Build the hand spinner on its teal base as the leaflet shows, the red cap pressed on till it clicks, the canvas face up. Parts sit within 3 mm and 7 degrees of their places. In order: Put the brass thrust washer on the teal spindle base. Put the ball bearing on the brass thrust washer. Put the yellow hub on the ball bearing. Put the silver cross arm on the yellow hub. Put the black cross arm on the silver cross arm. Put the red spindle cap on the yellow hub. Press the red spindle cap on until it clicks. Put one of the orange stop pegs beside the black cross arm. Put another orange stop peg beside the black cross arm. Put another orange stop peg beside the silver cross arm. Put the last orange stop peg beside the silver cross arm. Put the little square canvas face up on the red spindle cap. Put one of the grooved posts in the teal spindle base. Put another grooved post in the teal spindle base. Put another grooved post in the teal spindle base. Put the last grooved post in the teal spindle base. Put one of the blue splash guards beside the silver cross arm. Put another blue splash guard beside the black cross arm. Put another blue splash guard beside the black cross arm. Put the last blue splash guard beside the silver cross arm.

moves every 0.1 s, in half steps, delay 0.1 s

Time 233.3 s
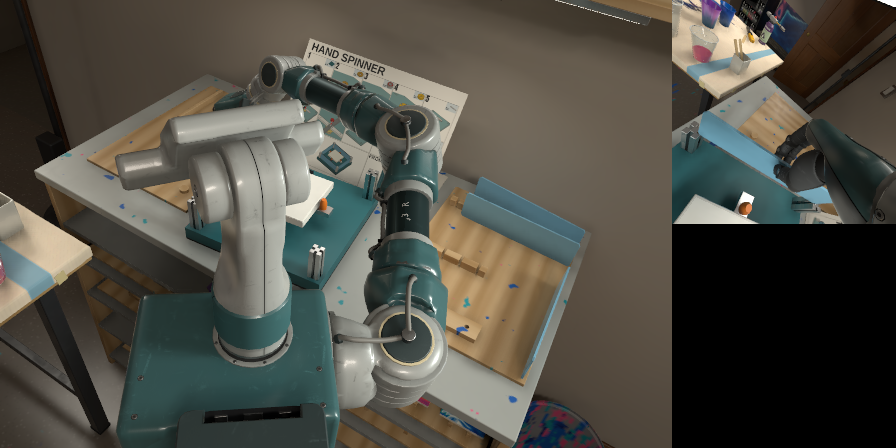C543 R460675491496600503410495543000t515538624i524552625m506552625r490543556l478542551e540620420

R499508498
hold
R498502496
hold
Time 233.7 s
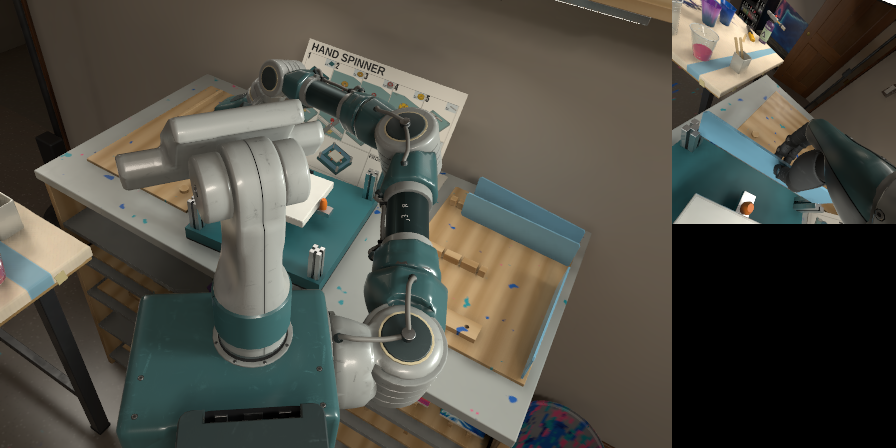C543 R460677491496600503410495543000t515538624i524552625m506552625r490543556l478542551e540621420

R498498496
hold
R497502499
R497512497
R498524496
R499536498
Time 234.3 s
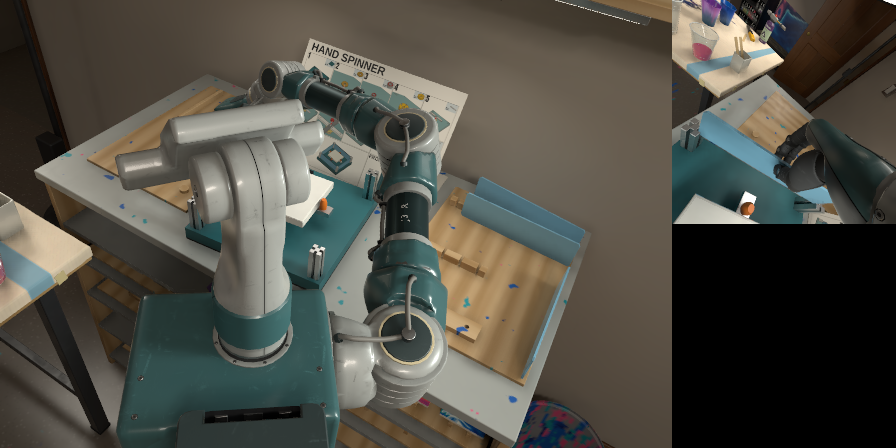C543 R460678491496600503410495543000t515538624i524552625m506552625r490543556l478542551e540622421

R499542498
R498542496e495520502
R498538496
R498528496502500499500
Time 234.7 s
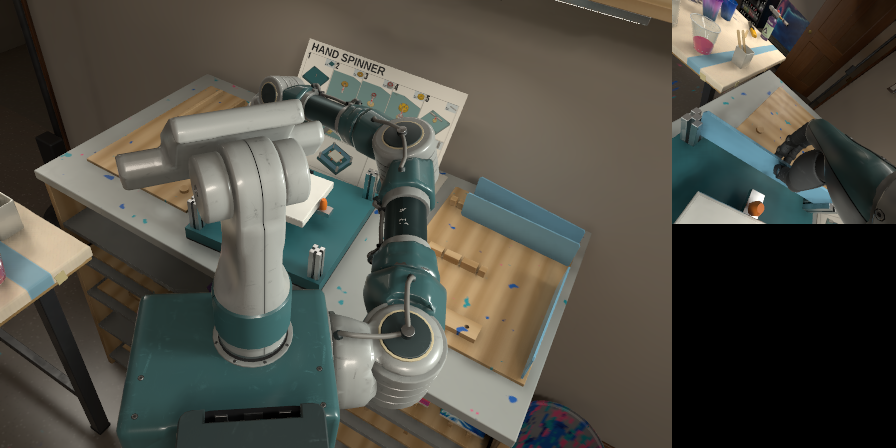C543 R460687491496600503410495543000t515538624i524552625m506552625r490543556l478542551e540626421

R498522496
R498516496
R498510496
hold
